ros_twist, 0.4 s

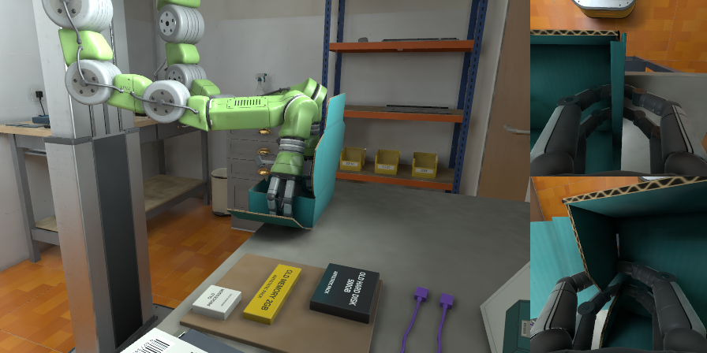R 541 -113 865, -1 -34 -94, -1 94 -34, 0, tips 18 -11 143, 18 5 140, -18 12 141, -18 -1 144. L 534 109 876, 0 -1 -100, 0 100 -1, 5, tips 18 10 142, 18 -10 142, -18 -10 142, -18 10 142. Base. Camera 806 -889 1189, -36 89 -27, 93 37 1

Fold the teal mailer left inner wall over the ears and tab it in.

right_twist: {linear: {x: 0.000, y: 0.000, z: 0.000}, angular: {x: 0.00, y: 0.00, z: 0.00}}
right_gripper: {position: 0.012}
right_thumb: {thumb_x: 0.000, thumb_y: -0.025, thumb_z: 0.010}
right_index: {index_x: 0.000, index_y: 0.036, index_z: 0.015}
right_middle: {middle_x: 0.000, middle_y: 0.035, middle_z: 0.016}
right_ring: {ring_x: 0.000, ring_y: -0.034, ring_z: 0.023}
left_twist: {linear: {x: 0.005, y: 0.002, z: -0.005}, angular: {x: 0.00, y: 0.00, z: 0.00}}
left_gripper: {position: 0.016}
left_thumb: {thumb_x: 0.000, thumb_y: 0.025, thumb_z: 0.011}
left_index: {index_x: 0.000, index_y: -0.032, index_z: 0.014}
left_middle: {middle_x: 0.000, middle_y: -0.032, middle_z: 0.014}
left_ring: {ring_x: 0.000, ring_y: 0.037, ring_z: 0.017}
cmd_vel: {linear: {x: 0.000, y: 0.000}, angular: {z: 0.000}}
